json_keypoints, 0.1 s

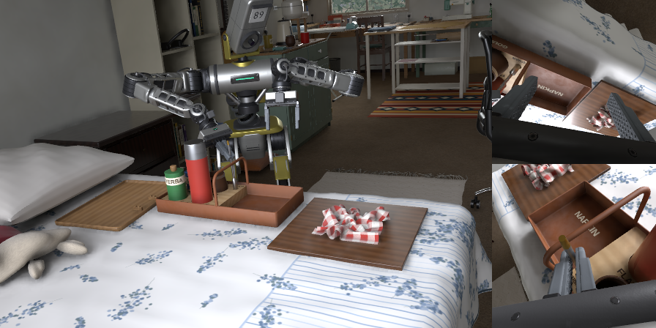R 525 -75 160, 61 48 -63, 60 -80 -2, 7. L 436 118 222, 33 -8 -94, 25 97 0, 94. Base. Camera 2136 26 641, -95 -3 -30, 0 99 -11
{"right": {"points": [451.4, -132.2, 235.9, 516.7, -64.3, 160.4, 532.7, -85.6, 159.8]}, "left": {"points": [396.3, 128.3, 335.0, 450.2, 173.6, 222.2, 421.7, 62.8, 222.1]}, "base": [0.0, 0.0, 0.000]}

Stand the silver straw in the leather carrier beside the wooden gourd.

{"right": {"points": [451.3, -132.2, 217.8, 518.7, -66.9, 142.4, 530.7, -82.9, 141.9]}, "left": {"points": [396.2, 128.2, 335.0, 450.1, 173.6, 222.3, 421.7, 62.8, 222.1]}}
